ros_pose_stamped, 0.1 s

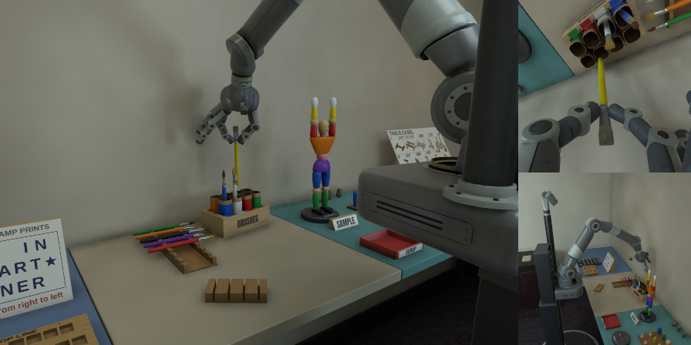R 727 133 284, 41 -8 -91, 31 95 6, 8, tips 0 -18 176, 30 110 168, 0 14 178, -30 110 168. Base. Camera -312 593 403, 87 -45 -20, -46 -89 0
pose: {position: {x: 0.7274, y: 0.1333, z: 0.2842}, orientation: {x: 0.161, y: 0.964, z: -0.006, w: 0.211}}
gripper: {position: 0.0085}
thumb: {thumb_x: 0.0000, thumb_y: -0.0176, thumb_z: 0.1755}
index: {index_x: 0.0303, index_y: 0.1102, index_z: 0.1680}
middle: {middle_x: 0.0000, middle_y: 0.0141, middle_z: 0.1776}
ring: {ring_x: -0.0303, ring_y: 0.1102, ring_z: 0.1681}
base: {forward: 0.0000, left: 0.0000, turn_left: 0.000}

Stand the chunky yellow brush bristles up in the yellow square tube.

pose: {position: {x: 0.7275, y: 0.1334, z: 0.2830}, orientation: {x: 0.162, y: 0.964, z: -0.006, w: 0.211}}
gripper: {position: 0.0000}
thumb: {thumb_x: 0.0000, thumb_y: -0.0153, thumb_z: 0.1747}
index: {index_x: 0.0303, index_y: 0.1106, index_z: 0.1672}
middle: {middle_x: 0.0000, middle_y: 0.0110, middle_z: 0.1764}
ring: {ring_x: -0.0303, ring_y: 0.1102, ring_z: 0.1682}
